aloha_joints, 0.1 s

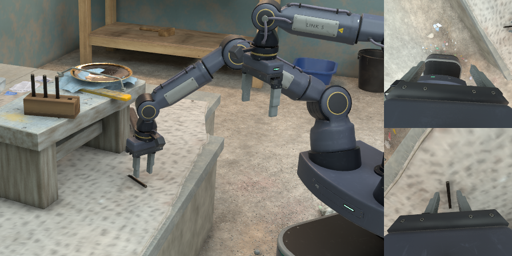R joints 14 56 -16 60 -11 55 62, 584 -434 52, 2 -7 -100, 98 19 0, 40. L joints -43 37 -3 62 -13 94 41, 443 -42 394, 0 0 -100, 0 -100 0, 110. Torso joints 141. Camera 1256 1070 878, -45 -81 -38, -88 47 4
[-0.758, 0.643, -0.055, 1.083, -0.231, 1.646, 0.719, 1.00, 0.251, 0.978, -0.274, 1.051, -0.188, 0.955, 1.082, 0.36, 0.141]

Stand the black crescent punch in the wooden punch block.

[-0.758, 0.643, -0.055, 1.083, -0.231, 1.646, 0.719, 1.00, 0.263, 1.011, -0.273, 1.044, -0.185, 0.926, 1.082, 0.36, 0.141]
